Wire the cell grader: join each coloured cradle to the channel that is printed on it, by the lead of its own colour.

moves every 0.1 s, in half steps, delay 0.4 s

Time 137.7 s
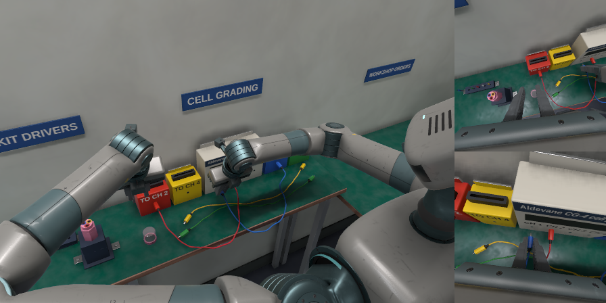C537 R499696449480590538589500546014e589646458 L444657403483589543593499537029e427602295

R489496522
R489496522
R492496519
R492496519
R490498525502500502500
R485498529505500505500
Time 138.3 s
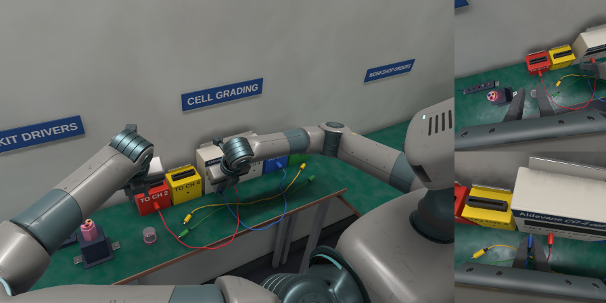C537 R497696452480590538589500546014e589645458 L444657403483589543593499537029e427602295

R488498528
hold
R491498521
hold
hold
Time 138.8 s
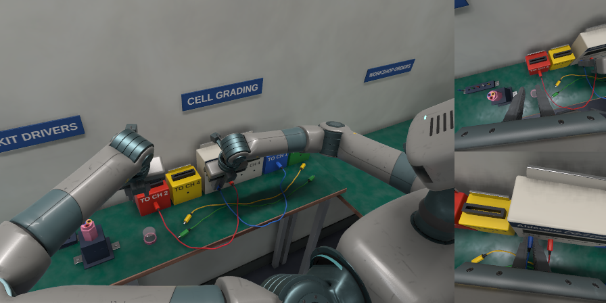C537 R496696455480591537589500546014e589645458 L445656403483588544593499537029e427602295

hold
R498498508503500503500
R505498497502500502500
R505498495
hold
R505498495
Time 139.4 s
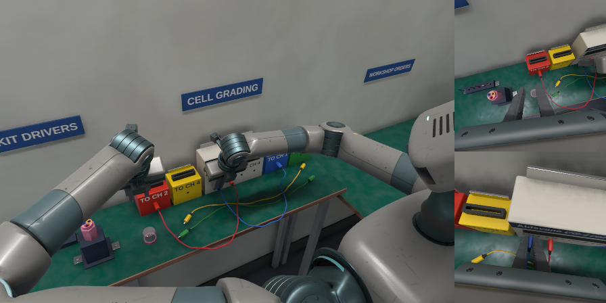C537 R496696455480591537589500546013e589645458 L445656403483588544593499537029e427602295

hold
hold
hold
R502498498
R502498498500500500500
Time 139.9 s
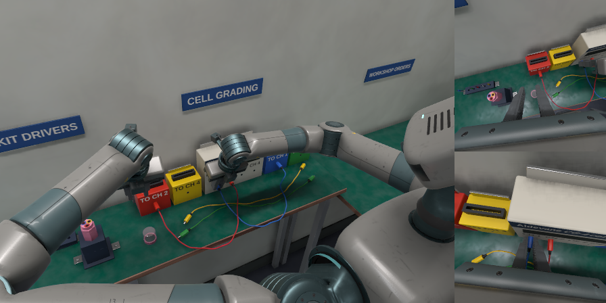C537 R496696455480590538589501546013e589645459 L444657404483589543593499537029e427602295

hold
hold
R502498498
hold
hold
hold
